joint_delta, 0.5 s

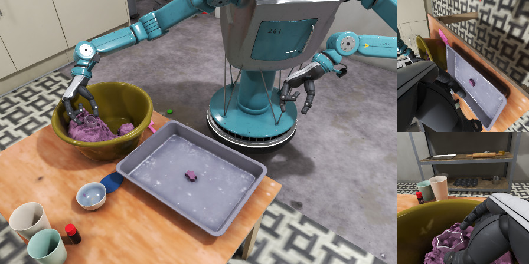R joints -12 41 62 76 99 -52 0, 387 -694 133, 57 41 -71, 59 -81 0, 28, tips 15 17 124, 15 76 125, 7 44 74. L joints 98 27 -89 127 43 -51 -41, 513 -61 208, 74 -31 -60, 55 79 27, 28, tips 15 -17 124, 15 -76 125, 6 -44 74. Torso joints 17. Camera 1152 -423 769, -71 9 -70, 12 99 0

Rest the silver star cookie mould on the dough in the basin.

R436525591535509448557499t500500500i500500500m500500500 L500500500500500500500501t500500500i500500500m500500500
